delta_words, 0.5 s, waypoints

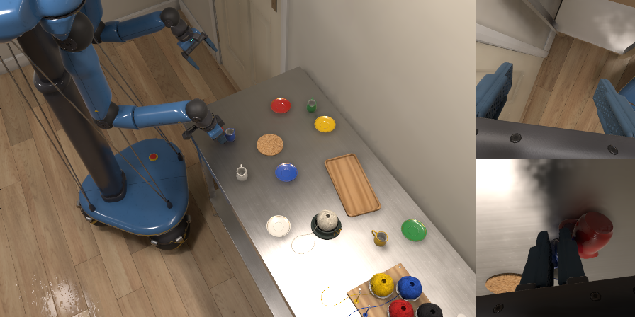R -155 1409 1073, 27 95 18, -55 0 84, 12. L -222 1350 1446, 49 87 -9, -72 35 -60, 94. Base. Camera 1441, -5 82 57, 100 6 0

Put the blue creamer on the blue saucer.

R right 0 tipaway 0 close 12 L right 0 B500500500
